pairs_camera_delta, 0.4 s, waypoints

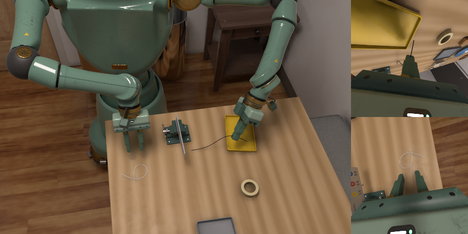R -132 98 1139, 6 89 46, -99 12 -11, 30. L 200 64 1168, -37 85 37, 17 46 -87, 0. Camera 1808, 2 -59 -81

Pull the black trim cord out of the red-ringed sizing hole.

R: position x=-1 y=+13 z=-2 rotation rx=+2.0 ry=+0.3 rz=+1.1 grip=-4 | L: position x=+10 y=-4 z=+5 rotation rx=+0.5 ry=-0.4 rz=-0.3
